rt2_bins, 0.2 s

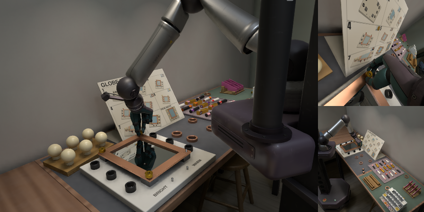R 439 333 64, 0 0 -100, 88 -47 0, 15, tips 15 30 124, 24 60 125, 6 60 126, -10 43 56, -22 42 51. Base. Camera -401 446 436, 93 -22 -31, -25 -97 -6

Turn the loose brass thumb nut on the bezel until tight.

0 128 128 128 126 128 125 255 128 128 128 128 128 128 128 128 128 128 128 128 128 128 128 128 128 128
